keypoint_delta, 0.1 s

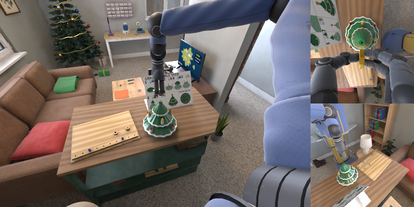R 11 455 634, -1 100 0, 17 0 -99, 7, tips 0 -17 158, 15 13 160, -15 13 159. Camera 785, 0 65 76, 100 0 0

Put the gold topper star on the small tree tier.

R511495502504500491501499506t500505497i500495498m500495498
